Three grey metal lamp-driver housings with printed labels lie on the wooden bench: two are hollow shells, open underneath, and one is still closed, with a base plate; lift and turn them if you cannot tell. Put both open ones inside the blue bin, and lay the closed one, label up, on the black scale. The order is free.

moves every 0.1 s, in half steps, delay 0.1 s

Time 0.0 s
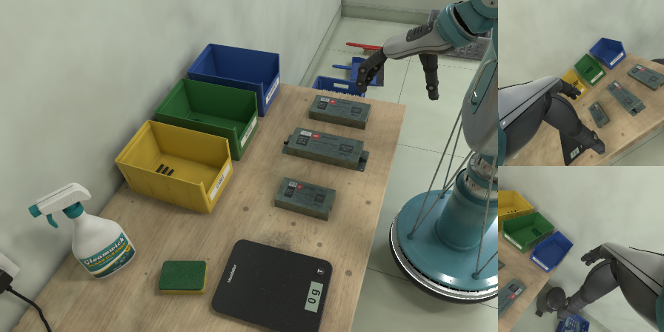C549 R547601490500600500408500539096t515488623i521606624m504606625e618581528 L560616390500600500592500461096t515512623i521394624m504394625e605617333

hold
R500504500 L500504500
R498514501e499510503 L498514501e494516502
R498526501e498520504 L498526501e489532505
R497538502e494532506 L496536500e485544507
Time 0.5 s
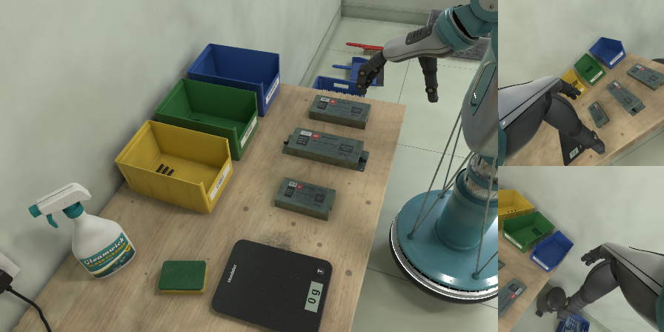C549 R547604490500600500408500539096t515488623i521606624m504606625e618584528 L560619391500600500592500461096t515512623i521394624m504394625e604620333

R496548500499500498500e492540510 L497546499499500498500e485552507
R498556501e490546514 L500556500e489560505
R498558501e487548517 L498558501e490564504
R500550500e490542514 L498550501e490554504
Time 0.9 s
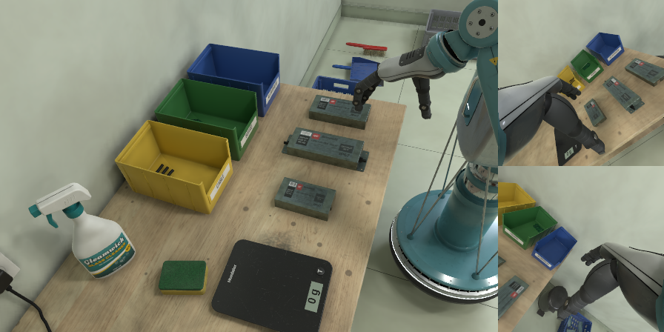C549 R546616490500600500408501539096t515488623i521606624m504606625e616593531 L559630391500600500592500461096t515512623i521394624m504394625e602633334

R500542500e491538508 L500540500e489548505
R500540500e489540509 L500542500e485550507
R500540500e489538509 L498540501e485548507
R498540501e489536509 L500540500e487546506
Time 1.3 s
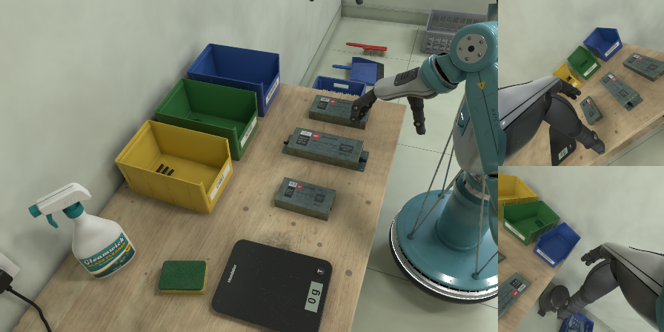C549 R546625490500600500408501539096t515488623i521606624m504606625e614601533 L559639391500600500592500461096t515512623i521394624m504394625e599644335

R500538500e491536508 L502538499e487546506
R500542500e489540509 L500542500e485550507
R500546500e488542510 L498544501e484554508
R500540500e488540510 L500540500e484550508
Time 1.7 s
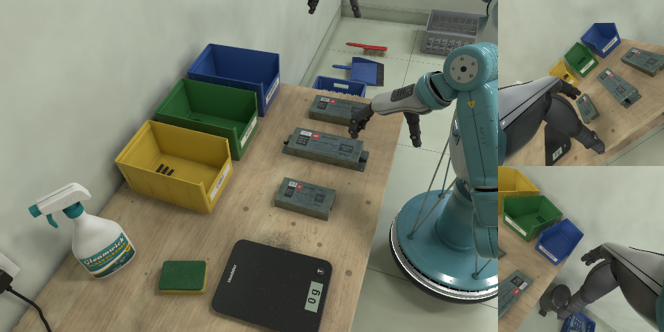C549 R546634490500600500408501539096t515488623i521606624m504606625e611610536 L559648391500600500592500461096t515512623i521394624m504394625e596655337

R502534499e488534508 L502536499e484544508
R502530499e490530506 L502532499e485540507
R502530499e493528507 L500530500e489536505
R502532499e493530507 L500532500e492536503
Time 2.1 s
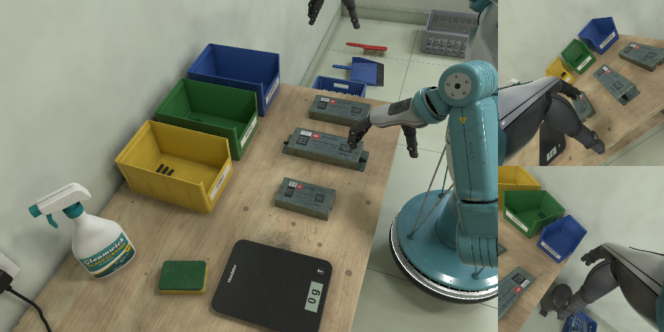C549 R547641490500600500408500539096t515488623i521606624m504606625e609617537 L559655391500600500592500461096t515512623i521394624m504394625e593663338

R503528501e492532505 L503530501500500500500e492534503
R503518501501500502500e493524504 L503518498e494524502
R503504498 L503506498
hold
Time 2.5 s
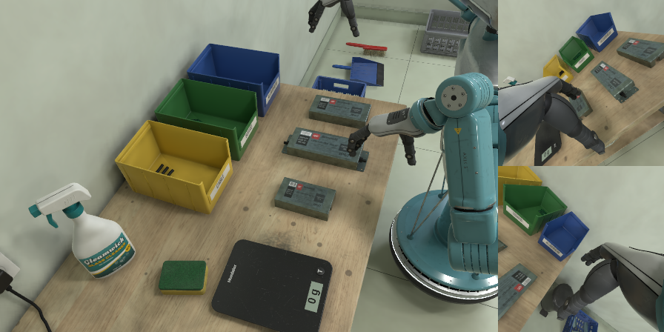C549 R547645490500600500408500539096t515488623i521606624m504606625e608621538 L559659390500600500592500461096t515512623i521394624m504394625e592668339

R502500499
L498502501500500500500
hold
R502500503
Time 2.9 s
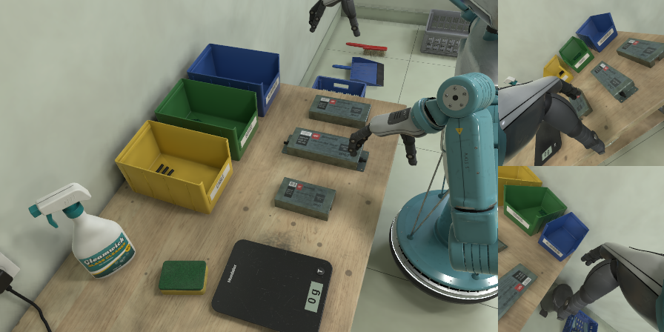C549 R547645490500600500408500539096t515488623i521606624m504606625e608621538 L560659390500600500592500461096t515512623i521394624m504394625e592668338

R509498518e513490518
R514498536e525486536
R523496554e530490552
R528494567e537492562
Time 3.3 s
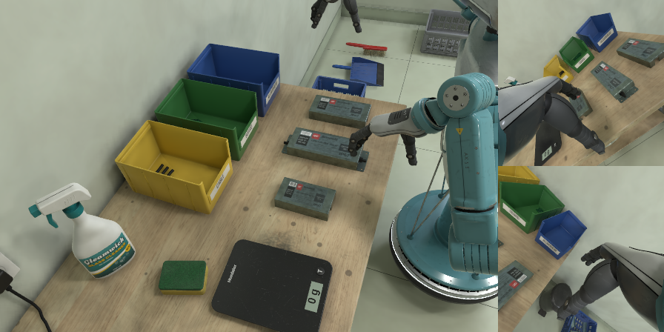C549 R550644497499600500408499539096t515488623i521606624m504606625e612619545 L560659390500600500592500461096t515512623i521394624m504394625e592669339

R530494573e546486561
R528494567
R523494552
R514496536
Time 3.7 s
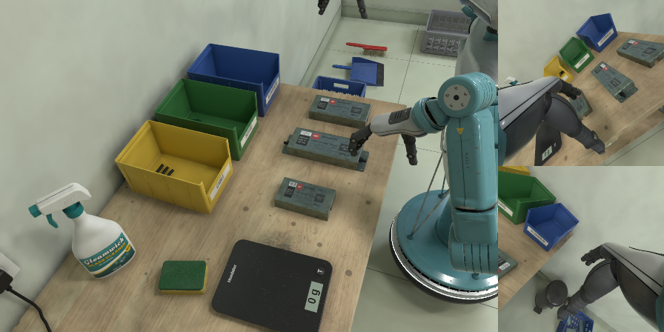C549 R556643510499600500408499539096t515488623i521606624m504606625e621618557 L560659390500600500592500461096t515512623i521394624m504394625e592669339

R506498517
hold
hold
R500502500
hold
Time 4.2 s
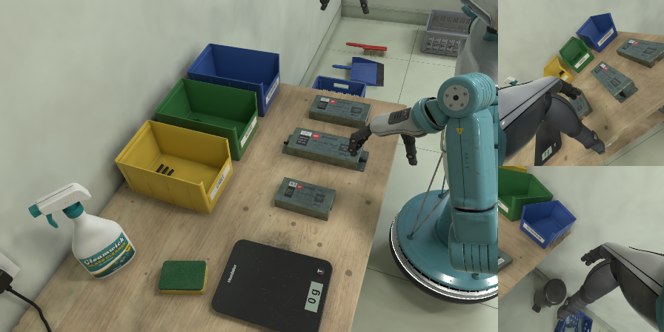C549 R557642513500600500408500539096t515488623i521606624m504606625e622618559 L560659390500600500592500461096t515512623i521394624m504394625e592668339

L498502501
L497504502500502500500
L495506503502506499500
L494506506503508501500
L493508507503508501500e497514502
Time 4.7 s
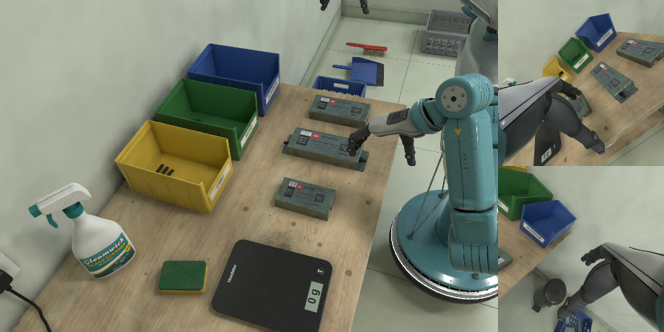C549 R557642513500600500408500539096t515488623i521606624m504606625e622618559 L559660391500600501591500458096t515512623i521394624m504394625e592670338

L492510510503510501500e493514504
L489512512503514501500e492516505
L488512515503516501500e490516506
L487514517506518501500e489518509
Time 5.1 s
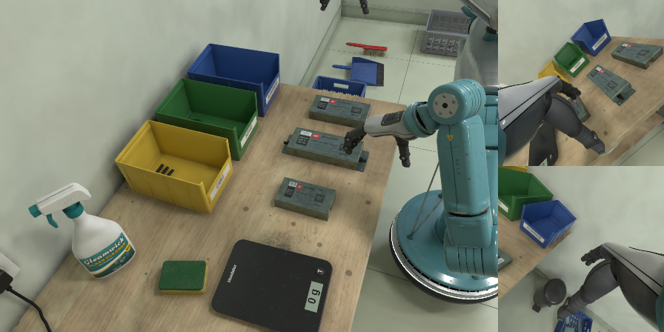C549 R557642513500600500408500539096t515488623i521606624m504606625e622618559 L557662393500600502587501451096t515512623i521394624m504394625e590673340

L486514523506520501500e486522509
L484516527505522504500e481524512
L483516532505524504500e480524513
L484514538505526504500e476520515
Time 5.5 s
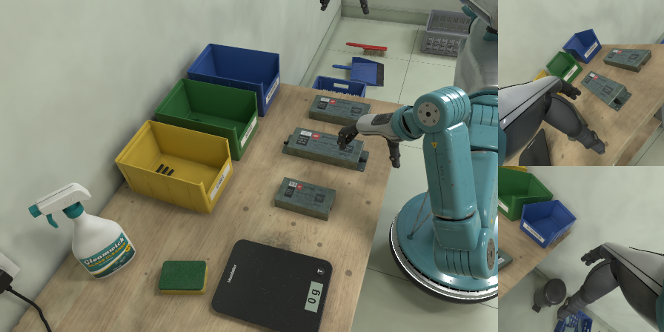C549 R557643513500600500408500539096t515488623i521606624m504606625e622619559 L554665399499600506578505438096t515512623i521394624m504394625e587677342

L485512543504528507500e473522517
L483512548505532508500e469520522
L484510553504534510500e466518524
L487508558504534510500e466514524
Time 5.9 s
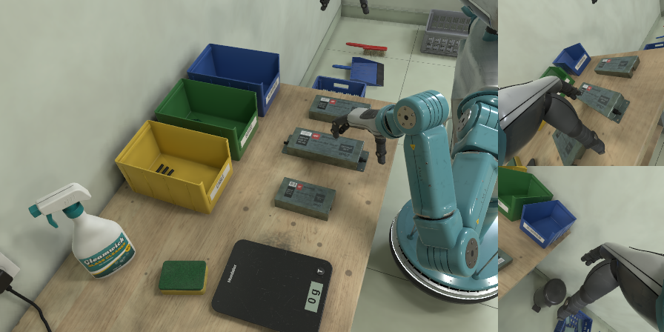C549 R557642513500600500408500539096t515488623i521606624m504606625e622619559 L550668409496599510562510422096t515512623i521394624m504394625e580681346

R500500500 L489506561503534512500e462510529
L491504565501536513500e460508530
L495502567501538513500e458502534
L499500569500536514500e457496537
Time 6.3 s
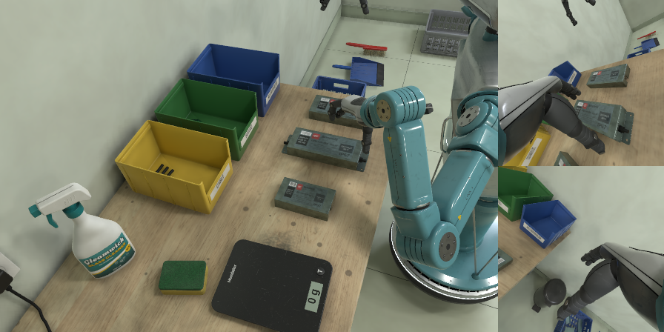C549 R557642513500600500408500539096t515488623i521606624m504606625e622618559 L548669422490599512539515409096t515512623i521394624m504394625e572681352

L502500570498536515500e459490536
L503500569497536518500e464484532
L507498567497534518500e465480531
L509498563495534518500e467476530
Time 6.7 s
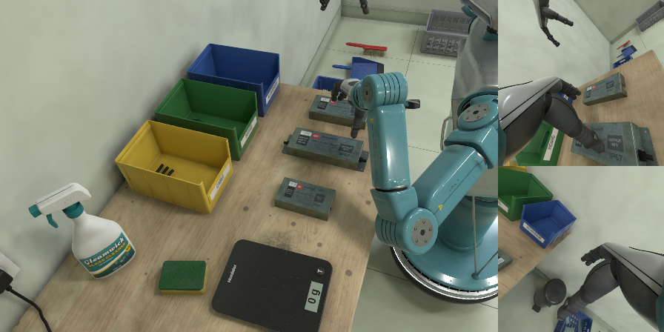C549 R557642513500600500408500539096t515488623i521606624m504606625e622618559 L548669437481597514511516402096t515512623i521394624m504394625e563678360

L511500559495532518500e472472530
L513502554495528518500e477470527
L512502549492526517500e479466523
L511502543492524517500e482464521
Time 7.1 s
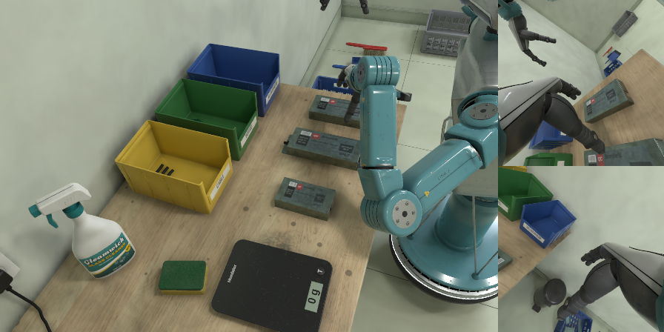C549 R557642513500600500408500539096t515488623i521606624m504606625e622618559 L550669449471595514487511401096t515512623i521394624m504394625e558671366

L510504539492522517500e484468520
L509506532492520514500e487470517
L505504527491518513500e489472516
L505504523493516511500e494470513
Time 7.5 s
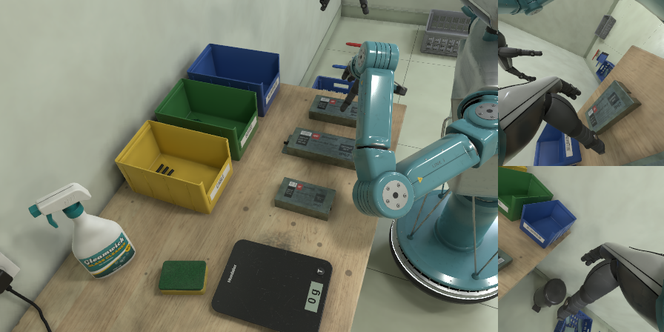C549 R557643513500600500408500539096t515488623i521606624m504606625e622618559 L552670457463592513471501404096t515512623i521394624m504394625e555664371

L506504520495512510500e495478510
L504504514495510508500e497482507
L504504510495508508500e499482506
L503502508e499486503
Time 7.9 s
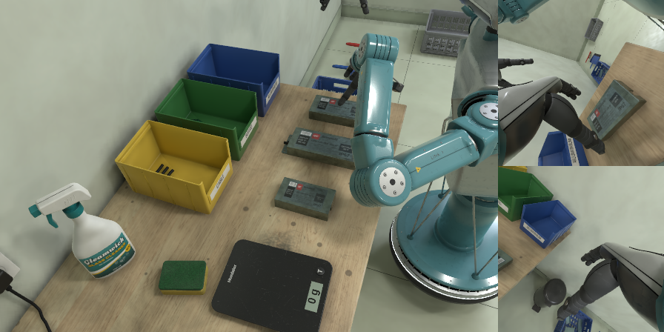C549 R557642513500600500408500539096t515488623i521606624m504606625e622618559 L552670461457590512463495407096t515512623i521394624m504394625e554659372

L500500504499502503500
hold
L500500500
hold
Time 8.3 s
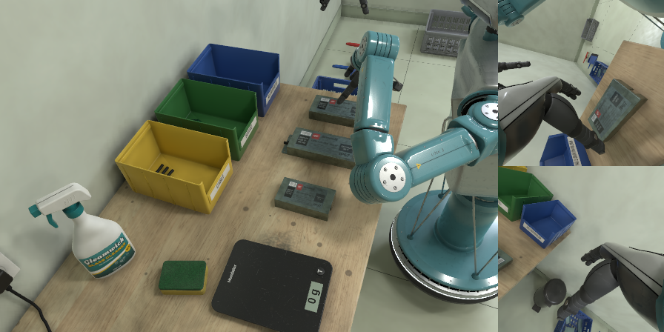C549 R557642513500600500408500539096t515488623i521606624m504606625e622618559 L553671461456589512461493408096t515512623i521394624m504394625e554659373

hold
L503530501t500498501i500502501m500502500
L506558501t500496501i500505501m500505500
L507576500499500498500t500496501
L504580500t500494501i500506500m500505500
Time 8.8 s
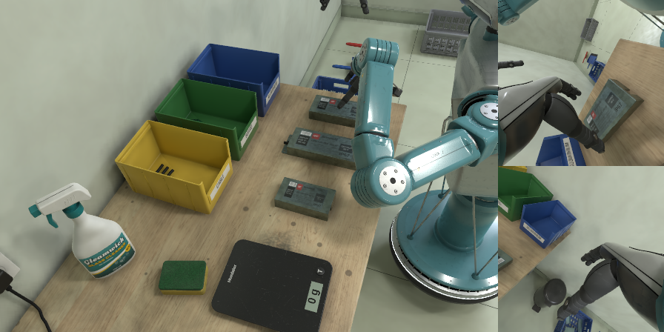C549 R557642513500600500408500539096t515488623i521606624m504606625e622618559 L553679462456589512461493408096t515509624i521398625m504397625e555664370

L504568500t500494500i500505500m500505500
L502548499t500495500i500505500m500505500
L500524500t500496500i500505500m500505500
L500508500t500495500i500505500m500505500
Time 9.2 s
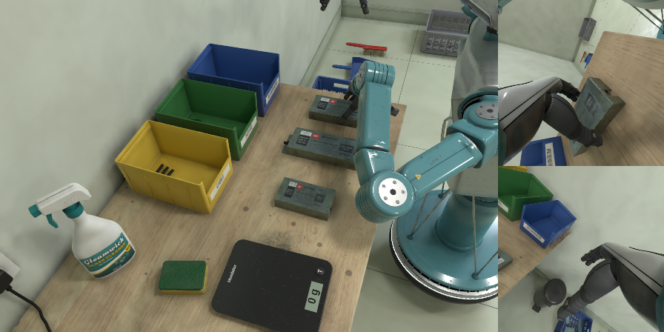C549 R557642513500600500408500539096t515488623i521606624m504606625e622618559 L554691462456589512461493408083t516502624i521405625m504403625e556668368

Lt500495500i500505500m500505500
Lt500495500i500505500m500505500
Lt500495500i500505500m500505500
Lt499500500i500501500m500505500
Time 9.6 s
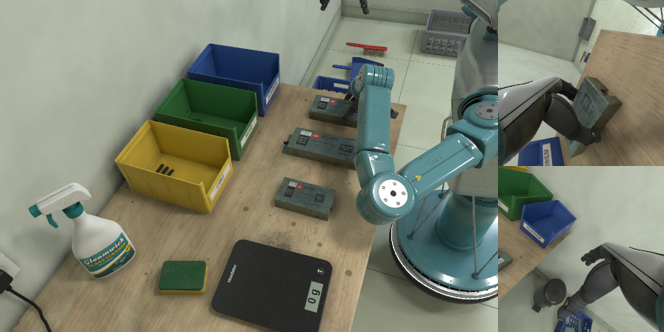C549 R557642513500600500408500539096t515488623i521606624m504606625e622618559 L554692462456589512461493408073t516498624i521410625m504409625e556669368

Lm500505500
Lt500484500i500510500
Lt502466497i499521499m500508499
Lt503454492i499529497m500513498
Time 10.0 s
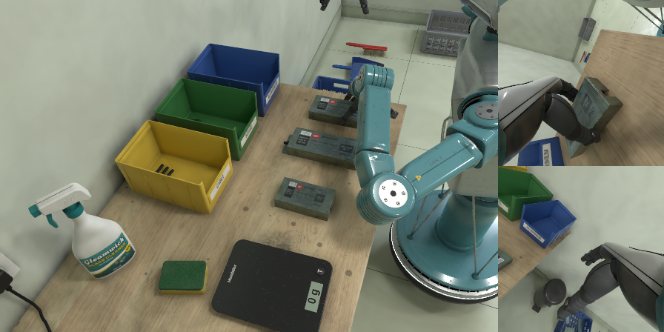C549 R557642513500600500408500539096t515488623i521606624m504606625e622618559 L554692462456589512461493408070t515496624i521412625m504411625e556669368

Lm500514498
Lt503456491i500530496m500516498
L500496500
L498480501
L493460504
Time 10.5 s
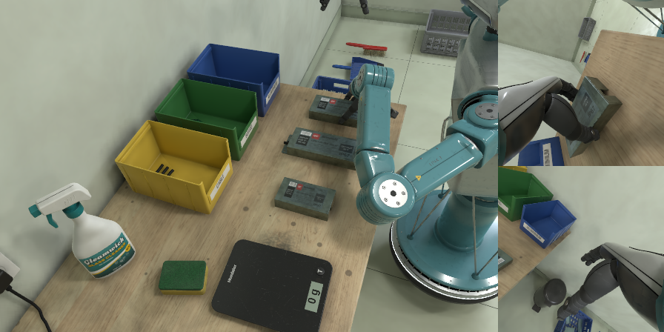C549 R557642513500600500408500539096t515488623i521606624m504606625e622618559 L554690462456589512461493408068t515495625i521412625m504411625e556668368

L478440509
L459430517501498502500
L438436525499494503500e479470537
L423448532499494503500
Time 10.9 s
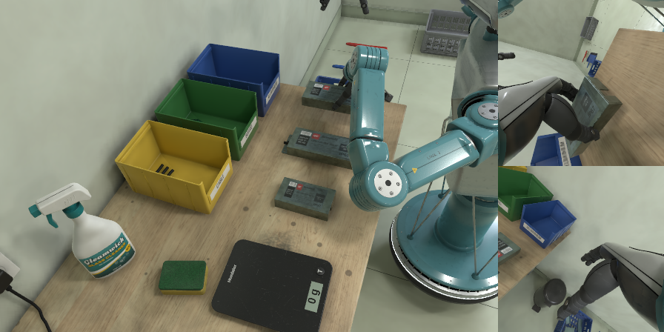C549 R557642513500600500408500539096t515488623i521606624m504606625e622618559 L546677465456589511463493407068t515495625i522412625m504411625e552662375

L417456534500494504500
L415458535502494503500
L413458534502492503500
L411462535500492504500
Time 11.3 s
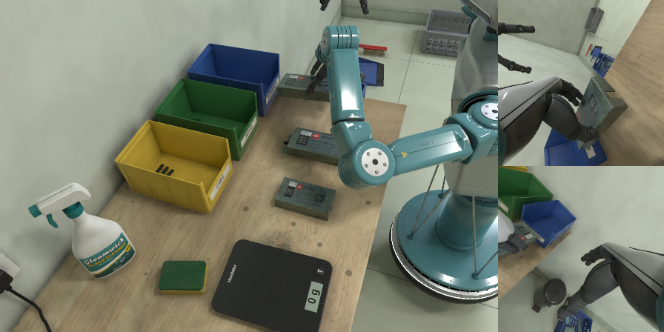C549 R557642513500600500408500539096t515488623i521606624m504606625e622618559 L527667472454588509467493406017t517462620i521435623m504425624e548659386

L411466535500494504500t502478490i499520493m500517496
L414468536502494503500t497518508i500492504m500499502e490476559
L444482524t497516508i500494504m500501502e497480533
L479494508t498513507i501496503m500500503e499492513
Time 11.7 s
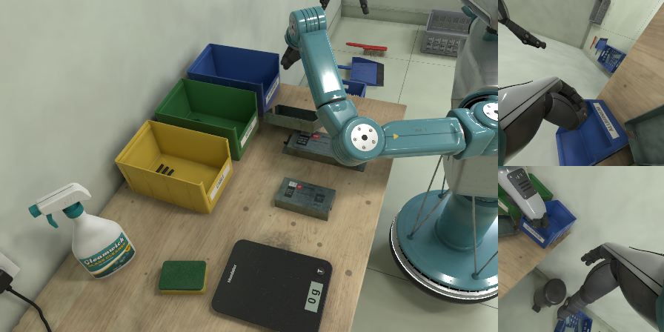C549 R557643513500600500408500539096t515488623i521606624m504606625e622618559 L511661479453588508471493405015t516463622i521437625m504430625e546654397

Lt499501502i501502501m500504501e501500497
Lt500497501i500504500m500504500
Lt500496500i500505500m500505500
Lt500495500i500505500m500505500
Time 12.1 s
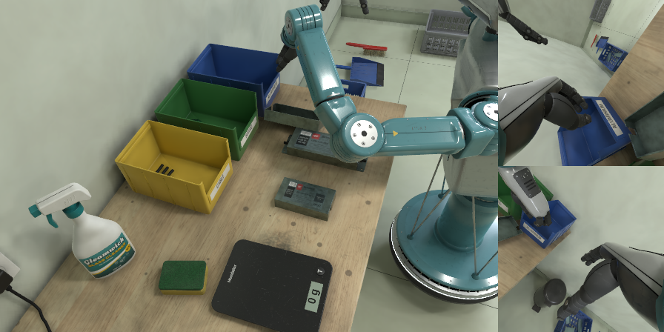C549 R557642513500600500408500539096t515488623i521606624m504606625e622619559 L511661479452587508471493405011t515464625i521440625m504435625e546654397

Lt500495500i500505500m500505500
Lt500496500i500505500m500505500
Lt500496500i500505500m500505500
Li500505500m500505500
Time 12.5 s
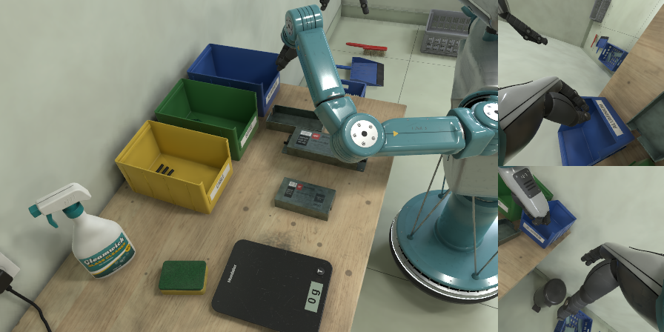C549 R557642513500600500408500539096t515488623i521606624m504606625e622619559 L511661479452587508471493404000t515459625i521446626m504442625e546654397

Lm500505500
L503500493499500498500t500506500i500495500m500498500
L511500476500502496500t500512500i500489500m500491500
L521498458500502493500t500516500i500484500m500486500
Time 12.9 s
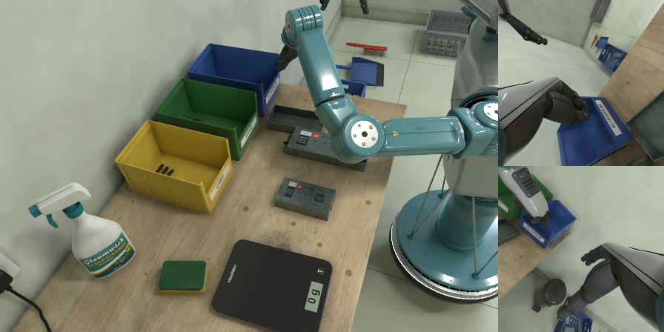C549 R557642513500600500408500539096t515488623i521606624m504606625e622619559 L512661477453588508470493405006t515463625i521443626m504442625e546654396

L529500437498502489500t500518500i500482500m500484500
L536502423498504485500t500519500i500482500m500483500
L539508416496506483500t500519500i500482500m500482500
L541512412496506483500t500519500i500482500m500482500
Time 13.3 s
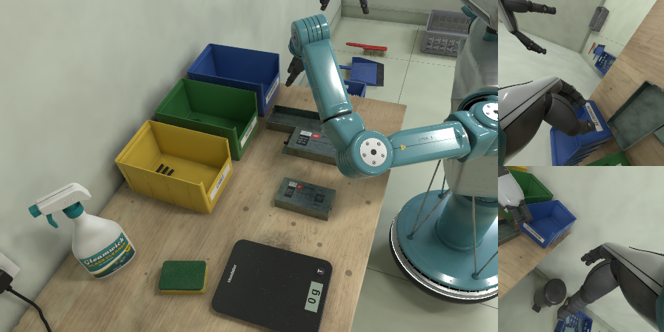C549 R557642513500600500408500539096t515488623i521606624m504606625e622619559 L519662462462592508467495406050t515485625i521421626m504421626e549657383

L542518414498506482500t500518499i500482499m500482499
L541524415497506481500t500518499i500485500m500482500
L539530416495506482500t500515498i500486498m500484500e539516430
L538534419496504483500i500491498e547512428
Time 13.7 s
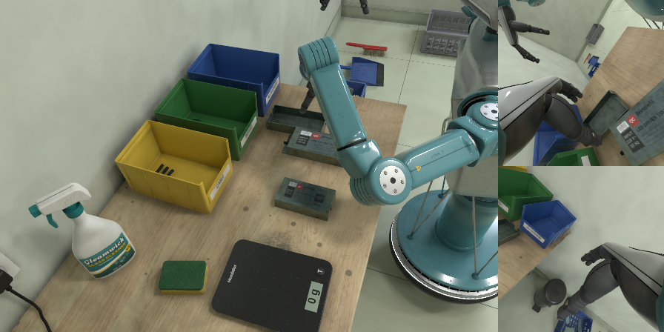C549 R557643513500600500408500539096t515488623i521606624m504606625e622619559 L528667444473596508463497407095t515508624i522398626m504398626e556661368

L536538425498504485500e548514434
L531536437499504487500e542518447
L523530454498504489500e533512462
L512520471497502492500
